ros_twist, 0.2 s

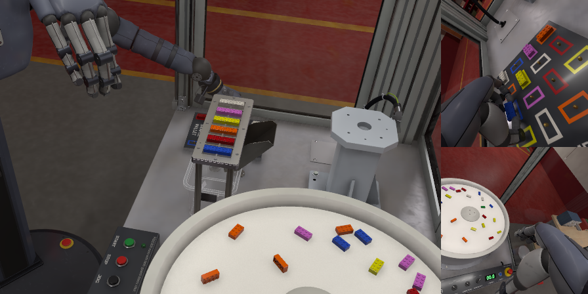R 610 -12 1382, 0 0 -100, 100 0 0, 96, tips 15 -12 123, 21 106 124, 4 106 125, -13 107 122, -28 104 102. L 195 699 733, -13 14 -98, -78 -63 1, 16, tips 16 -25 106, 17 -67 108, 6 -45 62, -10 -43 56, -22 -42 51. Base. Camera 1146 -297 1721, -55 56 -62, 68 73 6

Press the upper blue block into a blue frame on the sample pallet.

right_twist: {linear: {x: 0.000, y: 0.000, z: 0.000}, angular: {x: 0.00, y: 0.00, z: 0.00}}
right_gripper: {position: 0.096}
right_thumb: {thumb_x: 0.000, thumb_y: 0.000, thumb_z: 0.000}
right_index: {index_x: 0.000, index_y: 0.000, index_z: 0.000}
right_middle: {middle_x: 0.000, middle_y: 0.000, middle_z: 0.000}
right_ring: {ring_x: 0.000, ring_y: 0.000, ring_z: 0.000}
right_little: {little_x: 0.000, little_y: 0.000, little_z: 0.000}
left_twist: {linear: {x: -0.001, y: 0.000, z: 0.008}, angular: {x: 0.00, y: 0.00, z: 0.00}}
left_gripper: {position: 0.019}
left_thumb: {thumb_x: 0.001, thumb_y: 0.025, thumb_z: 0.005}
left_index: {index_x: -0.001, index_y: -0.028, index_z: 0.008}
left_middle: {middle_x: 0.000, middle_y: 0.000, middle_z: 0.000}
left_ring: {ring_x: 0.000, ring_y: 0.000, ring_z: 0.000}
left_little: {little_x: 0.000, little_y: 0.000, little_z: 0.000}
cmd_vel: {linear: {x: 0.000, y: 0.000}, angular: {z: 0.00}}
